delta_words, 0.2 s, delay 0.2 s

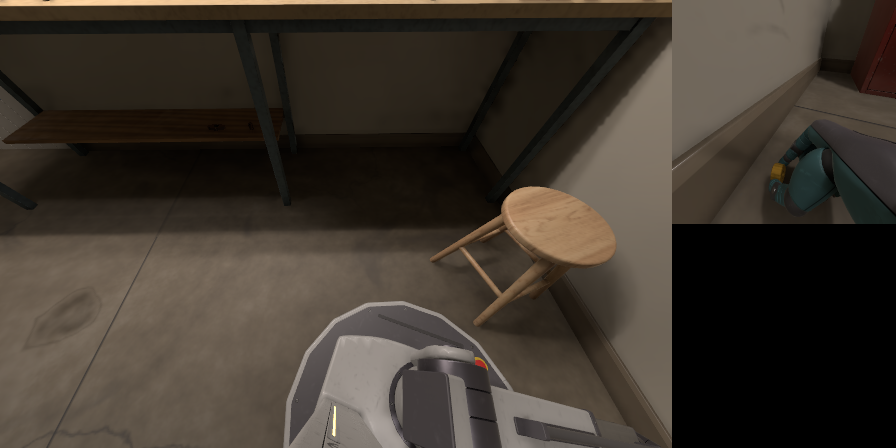R 906 955 -234, 56 82 6, 9 1 -100, 3, tips 15 30 122, 16 64 122, 7 32 70, -8 29 65, -17 31 57. Base. Camera 993, 0 82 58, 100 0 0

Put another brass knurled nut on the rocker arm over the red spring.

R left 39 up 8 near 1 tipnear 2 ccw 7 tipleft 14 close 3t501512496i502488497m500500500r499500499l500499501 B500500500
